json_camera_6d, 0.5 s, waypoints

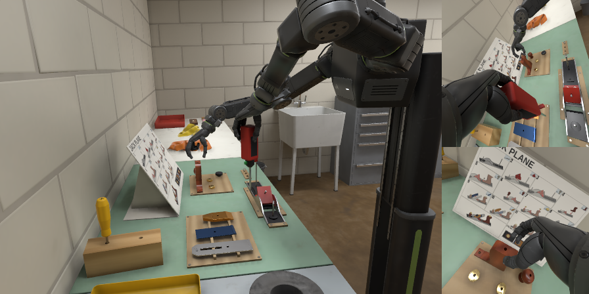R -98 37 1234, 6 100 3, -99 7 -9, 40, tips 12 13 104, 20 65 105, 6 66 105, -8 34 55, -18 33 50. L 91 -31 919, 6 96 29, 73 15 -66, 35, tips 2 -15 103, 19 -61 105, 5 -64 106, -10 -64 102, -24 -58 92. Base. Camera 1357, -3 -96 -27
{"right": {"position": [-0.098, 0.037, 1.234], "rotation": [0.096, 0.025, -0.995, -0.993, 0.065, -0.095], "gripper": 0.040, "thumb": [0.012, 0.013, 0.104], "index": [0.020, 0.065, 0.105], "middle": [0.006, 0.066, 0.105], "ring": [-0.008, 0.034, 0.055], "little": [-0.018, 0.033, 0.050]}, "left": {"position": [0.091, -0.031, 0.919], "rotation": [0.678, -0.249, 0.692, 0.733, 0.155, -0.662], "gripper": 0.035, "thumb": [0.002, -0.015, 0.103], "index": [0.019, -0.061, 0.105], "middle": [0.005, -0.064, 0.106], "ring": [-0.010, -0.064, 0.102], "little": [-0.024, -0.058, 0.092]}, "base": [0.000, 0.000, 0.000]}

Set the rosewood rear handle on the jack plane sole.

{"right": {"position": [-0.096, 0.057, 1.234], "rotation": [0.105, 0.024, -0.994, -0.992, 0.068, -0.103], "gripper": 0.040, "thumb": [0.012, 0.013, 0.104], "index": [0.020, 0.065, 0.105], "middle": [0.006, 0.066, 0.105], "ring": [-0.008, 0.034, 0.055], "little": [-0.017, 0.033, 0.050]}, "left": {"position": [0.091, -0.032, 0.918], "rotation": [0.678, -0.248, 0.692, 0.733, 0.155, -0.662], "gripper": 0.020, "thumb": [0.014, -0.057, 0.085], "index": [0.017, -0.039, 0.097], "middle": [0.004, -0.048, 0.100], "ring": [-0.010, -0.056, 0.101], "little": [-0.023, -0.058, 0.091]}, "base": [0.000, 0.000, 0.000]}
